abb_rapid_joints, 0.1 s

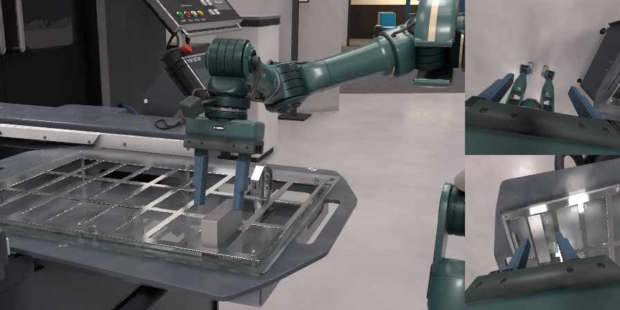R joints 58 57 -38 74 -116 95 5, 547 -473 120, 22 -1 -98, 0 -100 1, 51. L joints 106 15 -79 103 -71 101 -88, 352 -4 267, 0 0 -100, 0 -100 0, 110. Torso joints 433. Camera 1326 -136 411, -90 -36 -25, -37 93 0
T_ROB_R: MoveAbsJ [58.0,56.6,-38.1,73.8,-115.9,94.6,5.2], vmax, fine, tool0;
T_ROB_R: g_MoveTo 51.4;
T_ROB_L: MoveAbsJ [106.0,14.9,-78.7,103.1,-71.1,100.9,-88.4], vmax, fine, tool0;
T_ROB_L: g_MoveTo 110.0;
Set_torso [432.6];

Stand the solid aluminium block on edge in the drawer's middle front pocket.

T_ROB_R: MoveAbsJ [55.2,56.3,-38.6,74.1,-116.1,91.5,5.4], vmax, fine, tool0;
